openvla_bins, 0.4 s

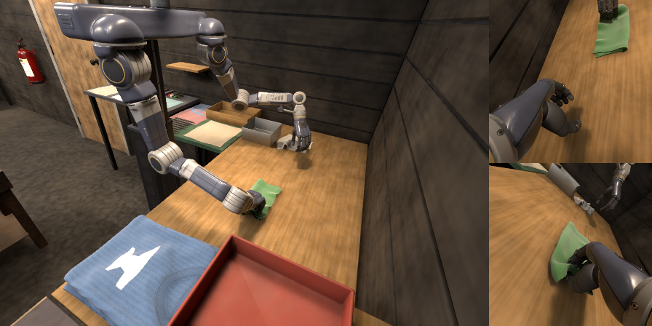R 20 191 891, 3 74 68, 46 -61 65, 6, tips 16 40 121, 21 61 124, 4 62 124, -12 61 122, -27 63 110. L 266 -86 1154, -8 78 62, -22 -62 76, 45, tips 15 -17 124, 21 -77 125, 4 -77 126, -13 -77 121, -28 -79 109. Base. Camera 1469, 5 -83 -55

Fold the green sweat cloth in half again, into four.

129 127 129 132 129 127 0 128 130 128 127 126 128 128 126 128 128 125 128 128 125 128 128 128 128 128 128 128 121 128 128 128 128 128 128 128 128 128 128 128 128 128 128 128 128 128 128
